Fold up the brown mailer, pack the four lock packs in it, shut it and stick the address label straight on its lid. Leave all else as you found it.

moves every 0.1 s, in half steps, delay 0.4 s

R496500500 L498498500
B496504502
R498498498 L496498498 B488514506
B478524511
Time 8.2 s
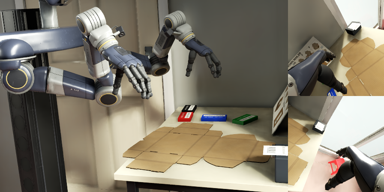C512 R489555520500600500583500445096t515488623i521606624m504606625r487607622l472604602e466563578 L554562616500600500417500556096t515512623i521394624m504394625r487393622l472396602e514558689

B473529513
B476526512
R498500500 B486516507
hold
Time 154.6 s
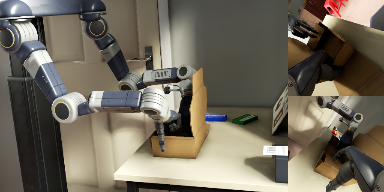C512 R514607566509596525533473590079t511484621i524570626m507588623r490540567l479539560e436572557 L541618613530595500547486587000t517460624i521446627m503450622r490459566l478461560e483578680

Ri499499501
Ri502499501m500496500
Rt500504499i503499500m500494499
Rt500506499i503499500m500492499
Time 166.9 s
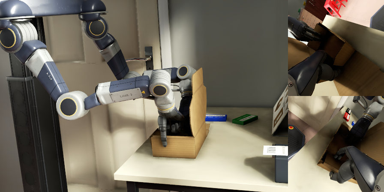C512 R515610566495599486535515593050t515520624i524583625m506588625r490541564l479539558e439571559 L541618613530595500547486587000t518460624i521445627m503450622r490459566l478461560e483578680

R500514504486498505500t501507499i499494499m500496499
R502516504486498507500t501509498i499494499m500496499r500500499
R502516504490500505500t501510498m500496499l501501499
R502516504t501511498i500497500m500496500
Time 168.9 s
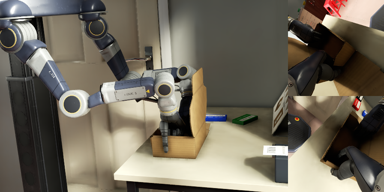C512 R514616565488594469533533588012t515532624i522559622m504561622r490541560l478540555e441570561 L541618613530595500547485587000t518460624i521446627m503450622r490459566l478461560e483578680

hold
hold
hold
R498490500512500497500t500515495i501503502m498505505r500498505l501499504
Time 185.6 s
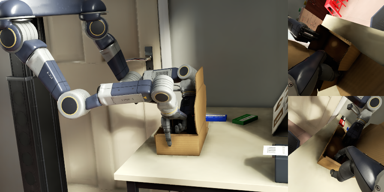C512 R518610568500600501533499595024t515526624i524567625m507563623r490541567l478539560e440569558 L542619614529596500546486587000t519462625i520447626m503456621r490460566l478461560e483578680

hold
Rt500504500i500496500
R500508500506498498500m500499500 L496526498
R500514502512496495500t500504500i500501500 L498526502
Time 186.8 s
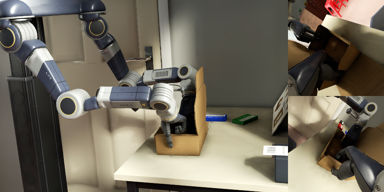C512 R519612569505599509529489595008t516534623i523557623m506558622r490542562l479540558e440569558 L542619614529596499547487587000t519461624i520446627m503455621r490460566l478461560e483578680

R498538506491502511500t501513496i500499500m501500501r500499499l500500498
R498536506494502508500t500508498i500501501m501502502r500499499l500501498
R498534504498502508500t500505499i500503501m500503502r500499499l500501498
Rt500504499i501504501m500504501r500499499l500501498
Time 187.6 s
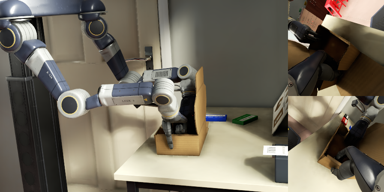C512 R519614569502600497530503595009t516533624i523557624m506558623r490544555l478541552e441569559 L542619614529596499547487587000t519461624i520446627m503455621r490460566l478461560e483578680

R496528502510500505500t499485499r500498513l500500502
R496530504514500503500t500491500r500499513l500500502
R496530504518500503500t500498500r500500514
R496530506520500503500r500500514
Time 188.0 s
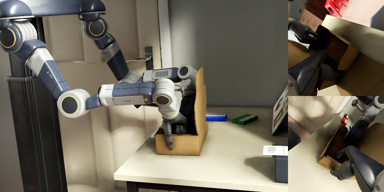C512 R519614570502600497530502595021t515528625i524564626m506564625r490541556l479540556e441569559 L542619614529596499547487587000t519461624i520445627m503455622r490460566l478461560e483578680

R496530506522500501500r500501514l501500501
R496532508522500501500t500501500r500501515
R496536508520500503500r499502515
R497540510514500505500r499502516l500500501
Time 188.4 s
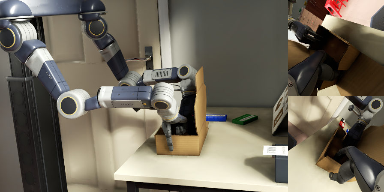C512 R520614571506600507530491595042t515517625i524575626m506575625r490539560l478540558e440570559 L542619614529596499547487587000t519461624i520446627m503455622r490460566l478461560e483578680

R497544510508498508500r499503516
R497548510503498512500r499504517
R497552510t501503500r499504518
R494554508497498514500
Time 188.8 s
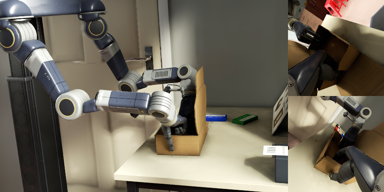C512 R520614572511597521529477593042t515517625i524575626m506575625r491538562l479539559e440570559 L542619614530596499547486587000t519461624i520446627m503455621r490460566l478461560e483578680

R494554508495498514500r499505519
Rr499505520
Rt500503499
R495552510503496516500r498506521
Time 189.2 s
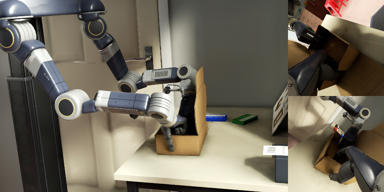C512 R520614572513597521529476593043t515517625i524575626m506575625r491538561l478539560e439570559 L542619614530595499546486588000t519461624i520446627m503455622r490460566l478461560e483578680

hold
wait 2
R494542508t500493500i500509500m500509500r500507521
R492530506t500484500i500516500m500516500
R492516504499498516500t500483500
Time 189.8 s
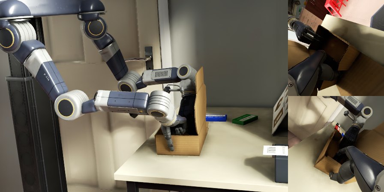C512 R520614572513598518530479593041t515519624i524575626m506575625r490538561l478539560e439571559 L542619614530595499546486588000t519461624i520446627m503455622r490460566l478461560e483578680

R496500500495498514500t500489500r499505512
R498482494491498510500t500497500r499502509
R498478496486500509500r500501504
R500480498484500509500r501496492
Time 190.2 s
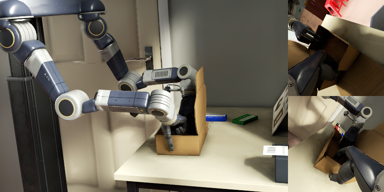C512 R520614572511598518529480593055t515513624i524583626m506582625r490542573l478539560e439571559 L542619614530596499546486587000t519461624i520446627m503455622r490460566l478461560e483578680

R500488500484500507500r501495487
R500494500490500503500r501496487
hold
hold
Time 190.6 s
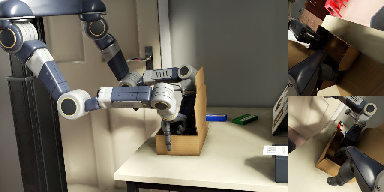C512 R519611571504599510530489595073t515502624i524591626m506591625r489546584l479539560e440570559 L542619614529596499547487587000t519461624i520446627m503455621r490460566l478461560e483578680

Rr500500498
Rr500500498
Rr500500498
R500502498
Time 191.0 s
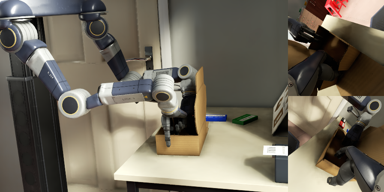C512 R519609571501600502530498595073t515503624i524591626m506591625r490541570l479539560e441569559 L542619614529596499547487587000t519461624i520446627m503455621r490460566l478461560e483578680

R500502498500500502500r500499499
Rr500499499
Rr500499499
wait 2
R504502500
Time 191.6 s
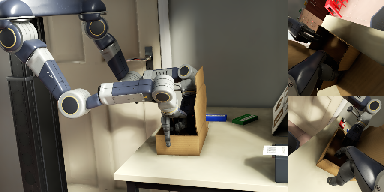C512 R519609570501600502530498595073t515503624i524591626m506591625r490541567l479539560e441569559 L542619614529596499547487587000t519461624i520446627m503455621r490460566l478461560e483578680

R510502501498500500500
R514500507
R513500513498500500500
R511502515
R507504516
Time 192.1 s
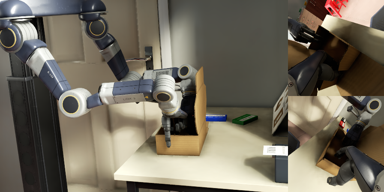C512 R519609570500600502530498595073t515503624i524591626m506591625r490540566l479539560e442569559 L542619614529596499547487587000t519461624i520446627m503455621r490460566l478461560e483578680

R505510514
R503518510
R502524508
R500526506
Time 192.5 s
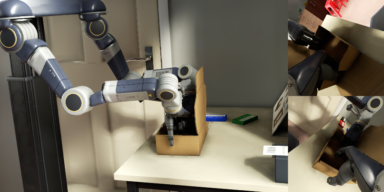C512 R522610573500600501530499595073t515503624i524591626m506591625r490540566l479539560e444567560 L542619614529596499547487587000t519461624i520446627m503455621r490460566l478461560e483578680

R500526504
R500526502
R502524502
R502522502
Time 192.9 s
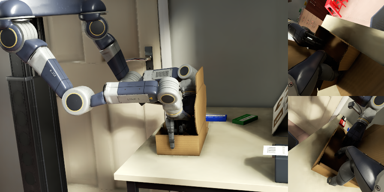C512 R522614575500600501530499595073t515503624i524591626m506591625r490540566l479539560e444567561 L542619614529596499547487587000t519461624i520446627m503455621r490460566l478461560e483578680

R500518502
R500518504t500503501 L498526500
R498514502t500504501 L498526498
R496512498498502502500 L498526494502502502500
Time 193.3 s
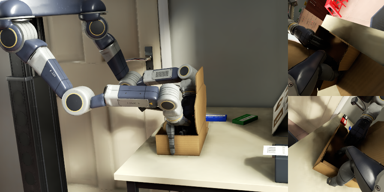C512 R522619575500600501530499595075t515501624i524591626m506591625r490540566l479539560e444567561 L542619614529596499547487587000t519461624i520446627m503455621r490460566l478461560e483578680

R494512494t500505501 L497526488502504502500
R491512490498502502500t500505501 L497526482
R491512484498504502500 L497526476502506500500
R489512481498506502500t501507500i500497500m500495500r500500498l500500499 L495524474m501503498
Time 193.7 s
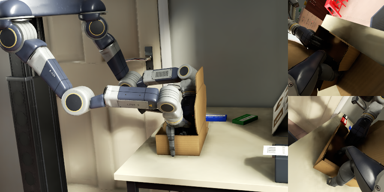C512 R522620575501600501531498595075t515501624i524591626m506591625r490540566l479539560e444567561 L542619614529596500547486587000t519462624i520446626m503456621r490460566l478461560e483578680

R487512477498506502500r500500497l500500498 L493524472500506502500
R487512477498504502500 L493524472500506502500m501503498
R489510481496504502500t500503500i500495500m500493501r500501498l501500498 L493524476502506502500
R491510482t500503500i500494500m500493501r500501498l501500498 L493524480m501503498
